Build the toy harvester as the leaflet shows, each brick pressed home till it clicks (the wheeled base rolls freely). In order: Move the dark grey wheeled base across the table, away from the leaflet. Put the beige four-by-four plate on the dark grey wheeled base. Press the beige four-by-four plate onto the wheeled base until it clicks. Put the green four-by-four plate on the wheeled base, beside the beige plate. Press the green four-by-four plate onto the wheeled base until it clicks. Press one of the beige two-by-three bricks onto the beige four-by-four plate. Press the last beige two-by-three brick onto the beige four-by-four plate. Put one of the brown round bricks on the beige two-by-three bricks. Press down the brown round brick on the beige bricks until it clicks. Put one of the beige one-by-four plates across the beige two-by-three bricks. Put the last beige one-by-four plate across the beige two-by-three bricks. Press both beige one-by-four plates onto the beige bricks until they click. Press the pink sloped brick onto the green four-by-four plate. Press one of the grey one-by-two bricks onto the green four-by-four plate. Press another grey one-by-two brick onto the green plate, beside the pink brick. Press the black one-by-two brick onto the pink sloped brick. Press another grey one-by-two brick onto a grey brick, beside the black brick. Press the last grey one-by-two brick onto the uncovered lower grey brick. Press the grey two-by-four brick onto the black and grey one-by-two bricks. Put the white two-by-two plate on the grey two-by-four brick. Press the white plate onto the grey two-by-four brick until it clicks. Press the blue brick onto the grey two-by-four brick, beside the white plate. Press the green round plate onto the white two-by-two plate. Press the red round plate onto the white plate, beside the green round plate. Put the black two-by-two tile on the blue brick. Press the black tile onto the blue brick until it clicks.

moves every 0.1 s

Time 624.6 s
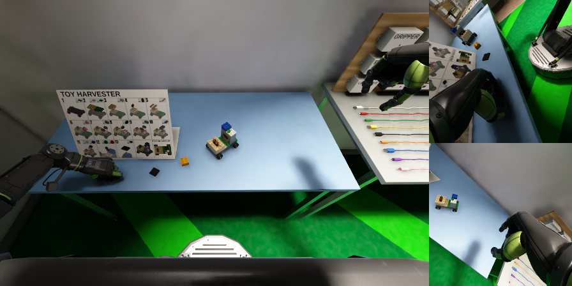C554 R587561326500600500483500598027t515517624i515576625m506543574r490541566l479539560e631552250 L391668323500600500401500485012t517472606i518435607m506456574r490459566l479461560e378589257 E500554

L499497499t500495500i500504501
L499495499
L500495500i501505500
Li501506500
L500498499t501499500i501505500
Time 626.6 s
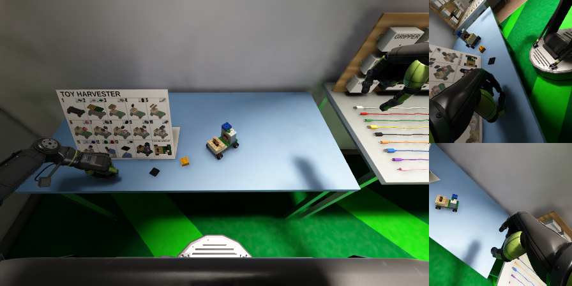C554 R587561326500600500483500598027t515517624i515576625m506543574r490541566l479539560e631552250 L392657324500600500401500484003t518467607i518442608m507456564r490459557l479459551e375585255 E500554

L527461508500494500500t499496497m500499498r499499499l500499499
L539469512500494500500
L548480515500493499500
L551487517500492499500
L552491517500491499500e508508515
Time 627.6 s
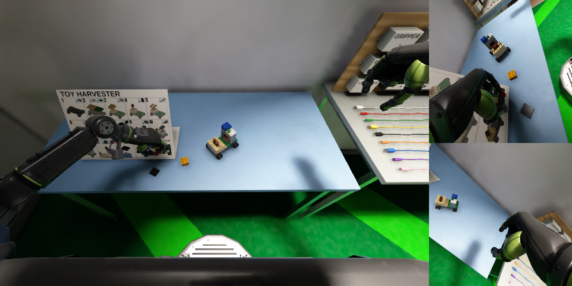C554 R587561325500600500483500598027t515517624i515576625m506543574r490541566l479539560e631552250 L443642341500600499412500453004t517467607i518442609m507455562r490458556l478458551e382589266 E500554

L552493516500489500500
L552493516501489500500
L552493516501490500500
L551493516501490500500
L551494516500490500500
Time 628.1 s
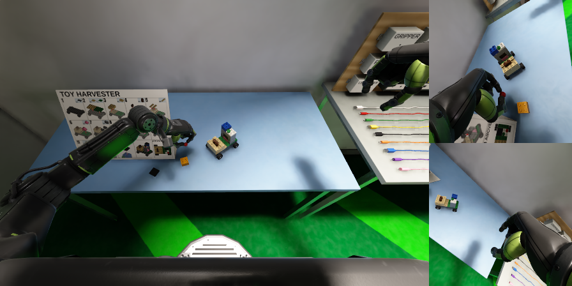C554 R587561325500600500483500598027t515517624i515576625m506543574r490541566l479539560e631552250 L471639351500600500423500437004t517467607i518442609m507455562r490458556l478458551e398597281 E500554

L551493517500490500500
L551493517501490500500
L551493516501491500500
L551493516501492500500
L550493517501492500500
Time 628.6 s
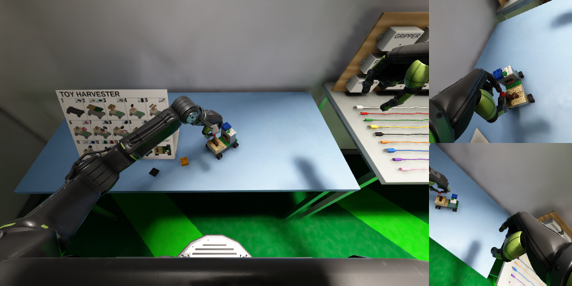C554 R587561325500600500483500598027t515517624i515576625m506543574r490541566l479539560e631552250 L497636359500600499433500425004t517467607i518442609m507455562r490458556l478458551e422599294 E500554

L548495515501494500500
L544497514501495500500
L534501511e535491510
L520506506500498499500e522494505
L509507503
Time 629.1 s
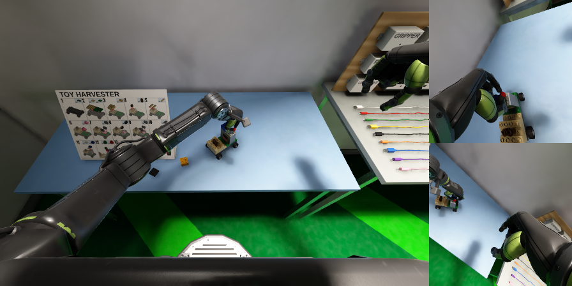C554 R587561325500600500483500598027t515517624i515576625m506543574r490541566l479539560e630552250 L517637366500600499440499420004t517467607i518442609m507455562r490458556l478458551e442596300 E500554

L502503500501500500500
L499500499
hold
hold
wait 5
L498499499
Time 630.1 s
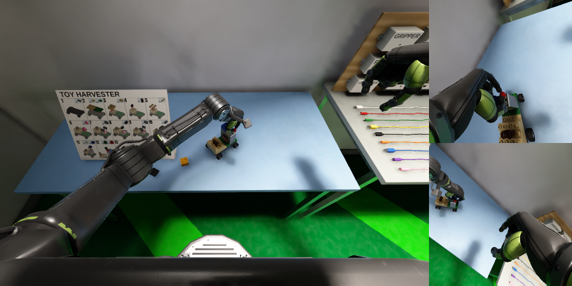C554 R587561325500600500483500598027t515517624i515576625m506543574r490541566l479539560e630552250 L518637366500600500440500420004t517467607i518442609m507455562r490458556l478458551e443596300 E500554

hold
L498498499
hold
hold
L498501499500499497500
L497503499500499494500
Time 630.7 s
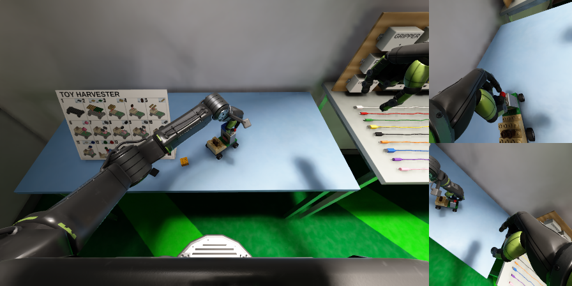C554 R587561325500600500483500598027t515517624i515576625m506543574r490541566l479539560e630552250 L518637366501600500440501420004t517467607i518442609m507455562r490458556l478458551e443597299 E500554

L497503499500499495500
L498501500501500496500
hold
hold
Lt500497498i501506496r500499500
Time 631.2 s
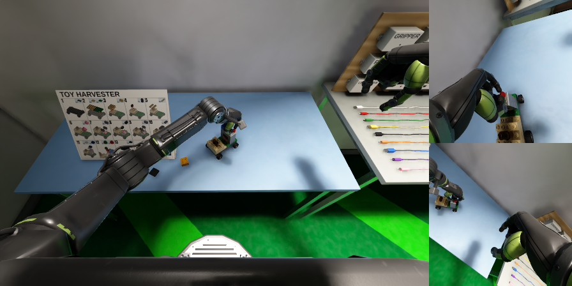C554 R587561325500600500483500598027t515517624i515576625m506543574r490541566l479539560e630552250 L517639367507600500441505420004t517467607i518442609m507455562r490458556l478458551e441598298 E500554

hold
hold
hold
hold
hold
L499500499
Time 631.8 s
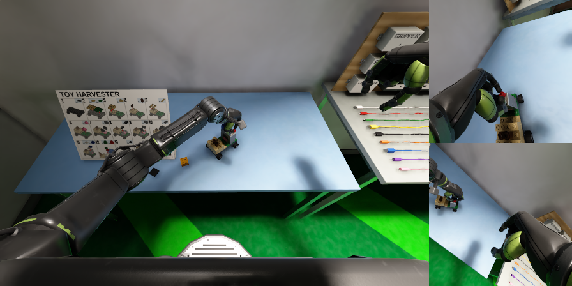C554 R587561325500600500483500598027t515517624i515576625m506543574r490541566l479539560e630552250 L517639367507600500441505420004t518467607i518442608m507455562r490457556l478458551e441598298 E500554

L499501499
hold
L499501499
hold
L499501499
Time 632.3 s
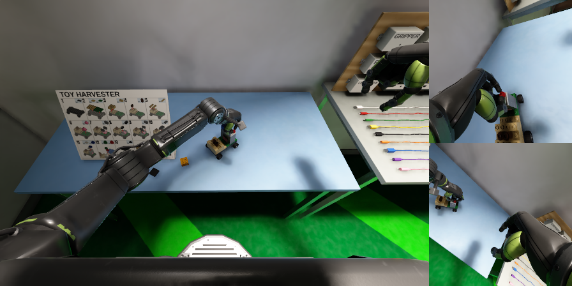C554 R587561325500600500483500598027t515517624i515576625m506543574r490541566l479539560e630552250 L517640367507600500441505420004t518467607i518442608m507455562r490457556l478458551e441599298 E500554

hold
hold
hold
hold
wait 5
L499501499499500500500t500495497i502508495
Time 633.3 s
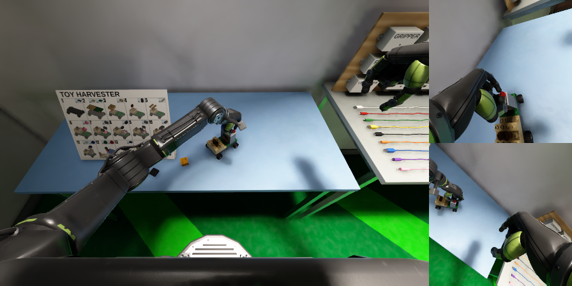C554 R587561325500600500483500598027t515517624i515576625m506543574r490541566l479539560e630552250 L517640367507600500441505420004t518467607i518442608m507455562r490457556l478458551e441599298 E500554

L500502499499500501500i502509495
L500503499499500502500i502508496
L499504498498500502500t499494497i501508496
L499503498498500502500
L499503498498500502500
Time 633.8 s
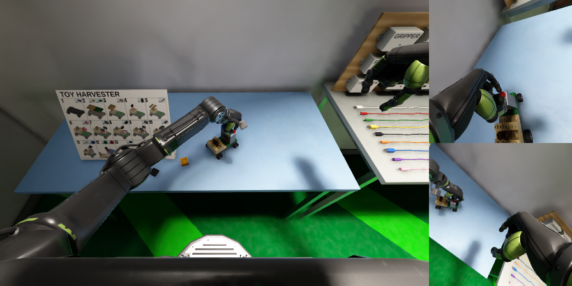C554 R587561325500600500483500598027t515517624i515576625m506543574r490541566l479539560e630552250 L517641367505600498440501420004t517467607i518442608m507455562r490457556l478458551e443598299 E500554

L499504499499500502500
hold
L498505498
hold
hold
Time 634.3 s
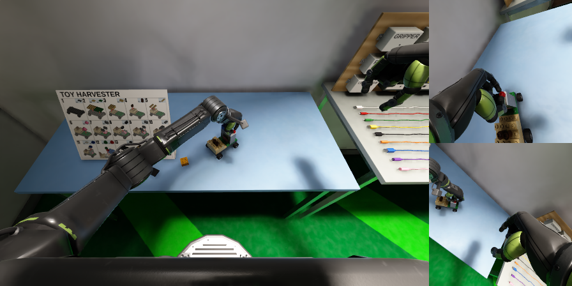C554 R587561325500600500483500598027t515517624i515576625m506543574r490541566l479539560e630552250 L518641367504600497440500420004t517467606i518442608m507455562r490457556l478458551e443597299 E500554

hold
L498506498
hold
hold
L498502498t500496498i501506497
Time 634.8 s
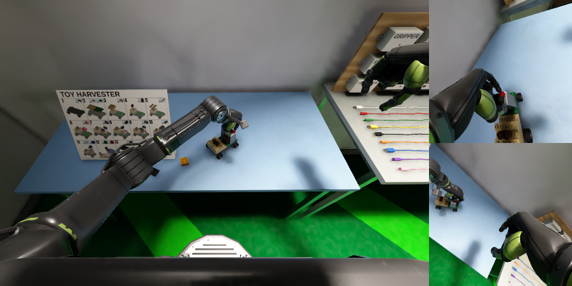C554 R587561325500600500483500598027t515517624i515576625m506543574r490541566l479539560e630552250 L518641367504600497440500420004t517467606i518442608m507455562r490457556l478458551e443597299 E500554

L498499498t500499499i500502499
L498498499t500501500i500499500
Lt500504501i500497500
L499497499t500506501i500494500
L498495498t499511500i498486500m500501505r500502503l500501504
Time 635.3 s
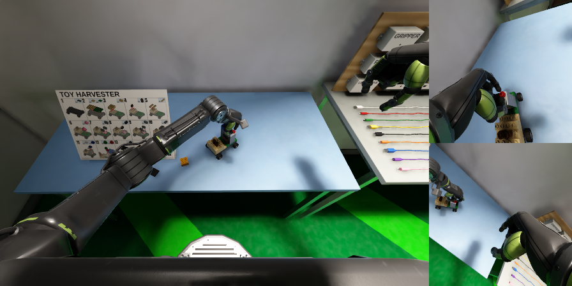C554 R587561325500600500483500598027t515517624i515576625m506543574r490541566l479539560e630552250 L517641367503600497440499420009t517470607i518439608m507455562r490457556l478458551e443597299 E500554

L495488497t499510500m500502507r500503504l500501503
L488483495t500507500m500502508r500502506l501502506
L473487488500499500500t500503500m500500506l500500503
L457496481500498500500i500499500m500499505r500500503l500500503
L449503478500498500500r500500502l500500502
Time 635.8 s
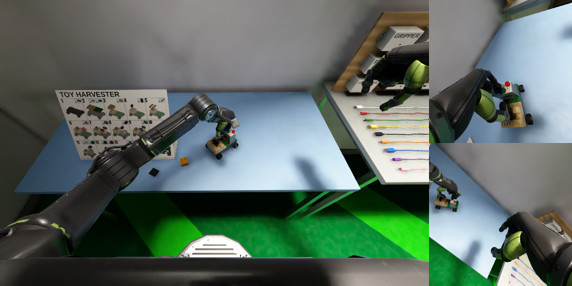C554 R587561325500600500483500598027t515517624i515576625m506543574r490541566l479539560e630552249 L506636362503600497442500419024t516480607i516427608m507457572r490460563l478460556e431599296 E500554

L448507477500498500500r500500502
L450510477500497501500r500500502
L450510478500497501500r500500502l501500501
L449510478499497501500
L449510478500497501500
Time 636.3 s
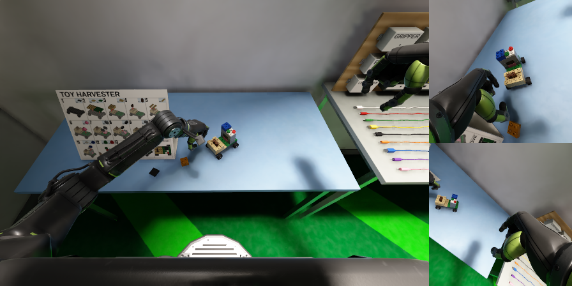C554 R587561325500600500482500598027t515517624i515576625m506543574r490541566l479539560e631552250 L479641351502600498446500416024t516480607i517427608m507456574r490460565l479460559e407603282 E500554

L449510478500497501500l500501501e458493470
L449510478500497500500e459488469
L449510478500497500500
L449511478500497501500
L450513479500497501500
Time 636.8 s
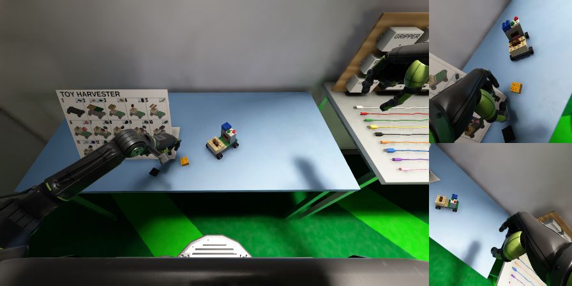C554 R587561325500600500482500598027t515517624i515576625m506543574r490541566l479539560e631552250 L455646340501600499451500413024t516480607i517427608m507456574r490460566l478461559e386597264 E500554

L452515479
L459520482500498500500
L467524486
L481523491
L493519496
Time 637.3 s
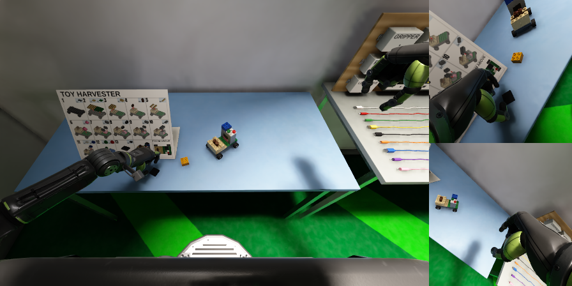C554 R587561326500600500483500598027t515517624i515576625m506543574r490541566l479539560e631552250 L433658331500600500454500411024t516480607i517427608m507456574r490460566l478461560e377590252 E500554

L500511499
hold
hold
hold
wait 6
L500500499
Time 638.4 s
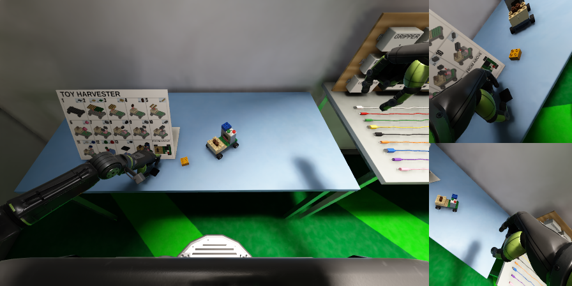C554 R587561326500600500483500598027t515517624i515576625m506543574r490541566l479539560e631552250 L433660331500600499454500411024t516480607i517427608m507456574r490460566l478461560e377592251 E500554

hold
hold
hold
L500500500501499500500
L500502501
L500506501
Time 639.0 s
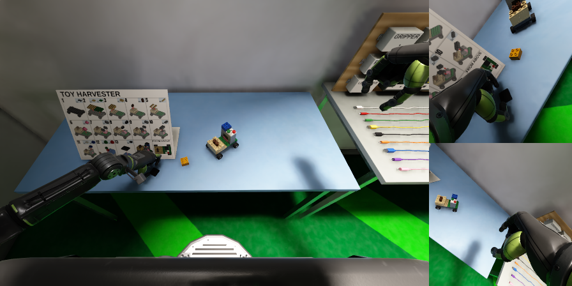C554 R587561326500600500483500598027t515517624i515576625m506543574r490541566l479539560e631552250 L433662332500600500454500411024t516480607i517427608m507456574r490460566l478461560e378592251 E500554

L499512500
L500514499
L500511499
L499507499
L499504499
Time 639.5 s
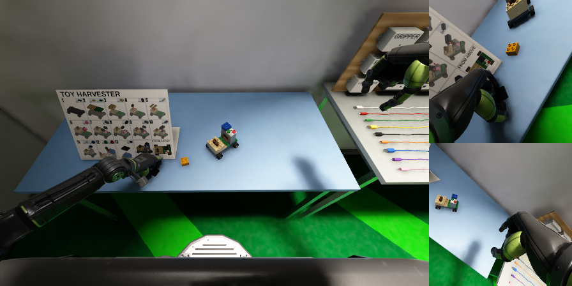C554 R587561326500600500483500598027t515517624i515576625m506543574r490541566l479539560e631552250 L433667332500600500454500411024t516480607i517427607m507456574r490460566l478461560e380595252 E500554

L500503499
hold
L500501499
Lt501500500i500499501
hold
Lt501499500
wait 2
L500498498t500495500i500504501
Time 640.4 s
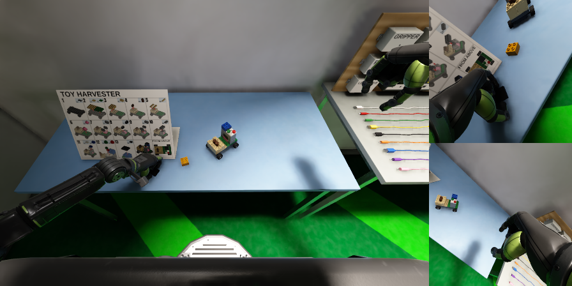C554 R587561326500600500483500598027t515517624i515576625m506543574r490541566l479539560e631552250 L433668332500600501454501411023t517480606i517427607m507456574r490460566l478461560e380595252 E500554

L500496498
L499496499500500501500i500505500
Lt501497500i501505500
L500498499i501505500
Lt500502500i500501500
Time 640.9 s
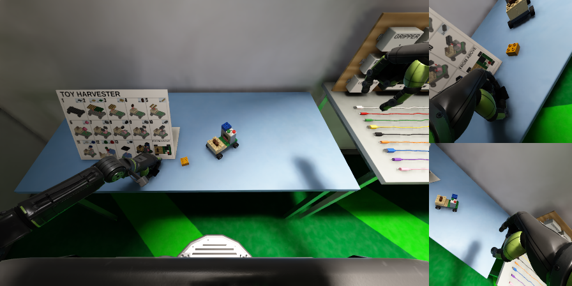C554 R587561326500600500483500598027t515517624i515576625m506543574r490541566l479539560e631552250 L433666332499600500454500411016t517475607i517433608m507456574r490460566l478461560e380595251 E500554

Lt499499498i500503498r500500499l501500499
Lt500494498i501506497m500500497r500500497l501500497
Lt500492497i501508496
Lm500500497r500500497
Lt501490496i502511496m500500497r500500497l501499497
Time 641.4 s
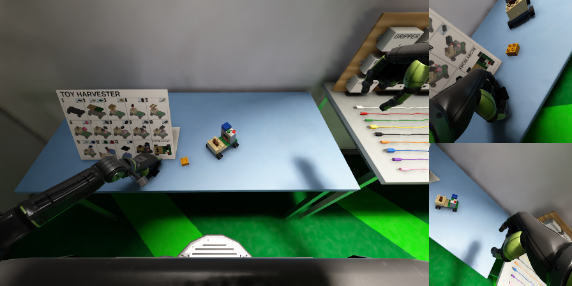C554 R587561326500600500483500598027t515517624i515576625m506543574r490541566l479539560e631552250 L433667332499600500454500411016t517475607i517433608m507456571r490460563l479461557e380595251 E500554

Lm500500497
Lm500500497r500500497
Lm500500497r500499497l500500498
L500498499
L500488499m500500497r500499497l500500498
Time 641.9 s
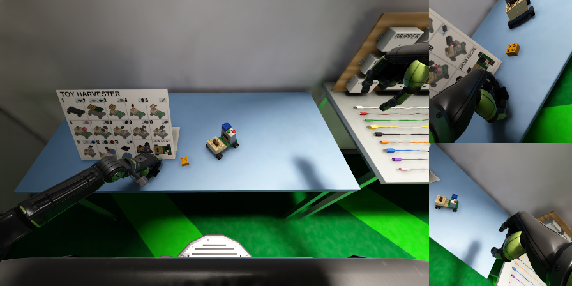C554 R587561326500600500483500598027t515517624i515576625m506543574r490541566l479539560e631552250 L433666332499600500454500411016t518475607i517433608m507456566r490459559l479460553e380595251 E500554

L501476500
L508463505500502500500
L518457510500504500500t500491496m500499498r500499499l500499499
L530461516500506500500
L540471520500507500500
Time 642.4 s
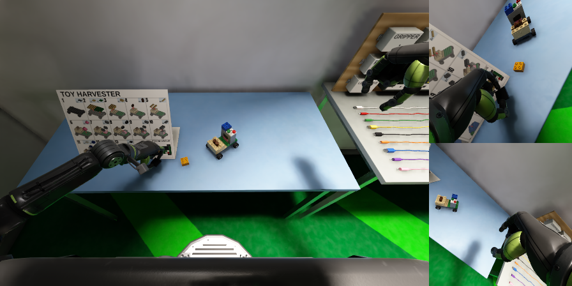C554 R587561326500600500483500598027t515517624i515576625m506543574r490541566l479539560e631552250 L441649336499600501450500413016t518475607i517433608m507455563r490458557l479459551e380592257 E500554

L546480524500508500500r499499499l500499499
L548485525500508500500
L548487525500508500500
L548488525500509499500
L548488525500509499500
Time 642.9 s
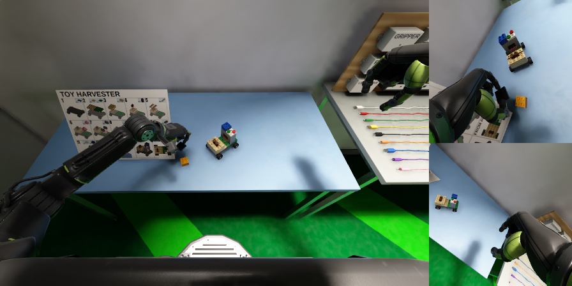C554 R587561325500600500483500598027t515517624i515576625m506543574r490541566l479539560e631552250 L466641350500600500437500422016t518475607i517433608m507455563r490458556l478458550e397599278 E500554

L547488525501508500500
L547488525501508500500
L548488525501508500500
L547488526501507500500
L546489525501506500500
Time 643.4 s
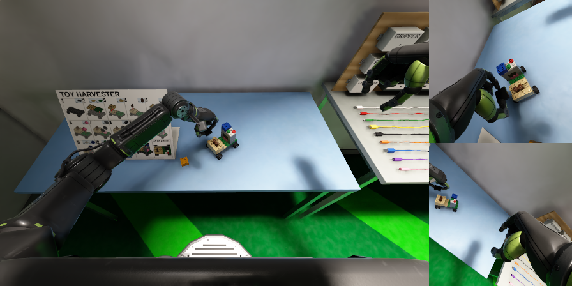C554 R587561325500600500483500598027t515517624i515576625m506543574r490541566l479539560e631552249 L492635364499600500426499433016t518475607i517433608m507455563r490458556l478458550e420596295 E500554

L543491523501505499500
L538494520501504499500
L526500514
L514505508
L504505503501500500500
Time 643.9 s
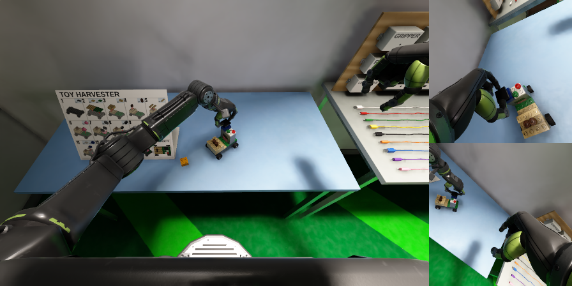C554 R587561325500600500483500598027t515517624i515576625m506543574r490541566l479539560e630552249 L510634373500600500422500438016t518475607i517433608m507455563r490458556l478458550e439590303 E500554

L500501500
hold
hold
hold
hold
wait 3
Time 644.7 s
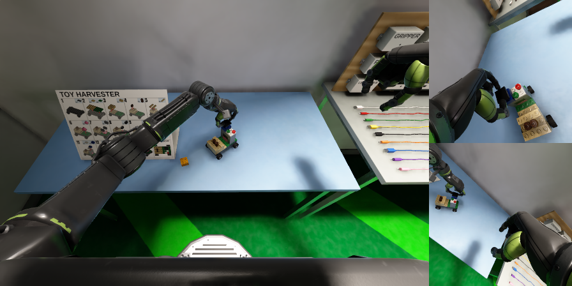C554 R587561325500600500483500598027t515517624i515576625m506543574r490541566l479539560e630552249 L510635373500600500422500438016t518475607i517433608m507455563r490458556l478458550e440591303 E500554

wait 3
L499499498499500499500
L498499497497501497500
L498500498496501496500
L499502498
L500502498
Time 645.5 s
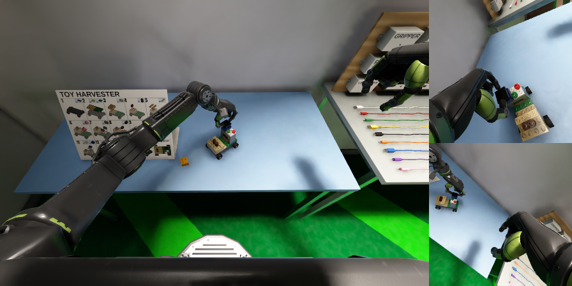C554 R587561325500600500483500598027t515517624i515576625m506543574r490541566l479539560e630552249 L510635373504600496421500438016t518475607i517433608m507455563r490458556l478458550e440591303 E500554

L499501499
L499501499
L499503499
L499504499
L499505499
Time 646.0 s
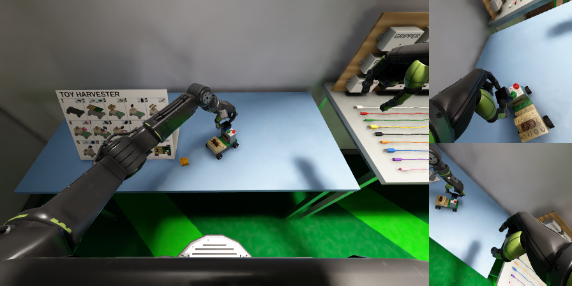C554 R587561325500600500483500598027t515517624i515576625m506543574r490541566l479539560e630552250 L510637373504600496421501438016t518475607i518433608m507455563r490458556l478458550e440591303 E500554

L498507498
L499499499
L498498499
L499499499
hold
